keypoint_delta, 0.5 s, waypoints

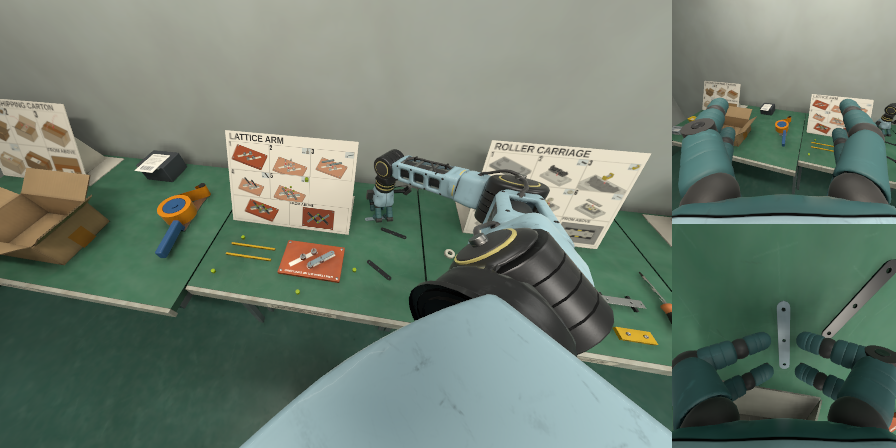R 152 610 530, 0 100 0, 12 0 -99, 21, tips 19 -19 109, 19 19 109, -19 19 109, -19 -19 109. L -495 88 -55, -9 7 99, 100 1 9, 112, tips 19 66 131, 19 -66 131, -19 -66 131, -19 66 131. Base. Head -38 51. Camera 628, 0 78 63, 100 0 0

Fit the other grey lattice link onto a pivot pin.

R500526500499499504500499495t500498500i500501500m500501500r500498500 L500500500500500500500500500 B500500501
